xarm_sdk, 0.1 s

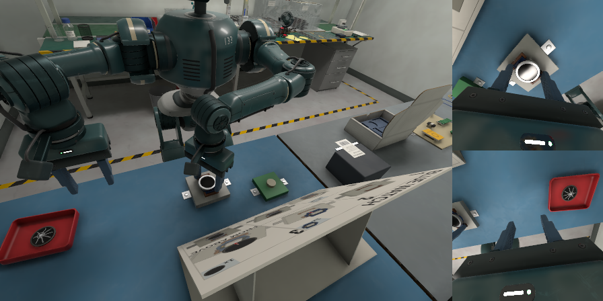R 426 -368 122, 0 1 -100, 0 -100 -1, 53. L 443 -125 40, -1 0 -100, -86 -52 0, 58. Base. Camera 752 -258 470, -63 36 -69, 42 90 9
right.set_servo_cartesian([425.7, -368.1, 122.1, -179.6, -0.2, -0.3])
right.set_gripper_position(409)
left.set_servo_cartesian([443.1, -125.0, 39.5, 179.8, 0.4, -58.8])
left.set_gripper_position(451)
base.move(0.0, 0.0, 0.0)

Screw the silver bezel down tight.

left.set_servo_cartesian([443.1, -125.0, 39.6, 179.8, 0.4, -48.8])
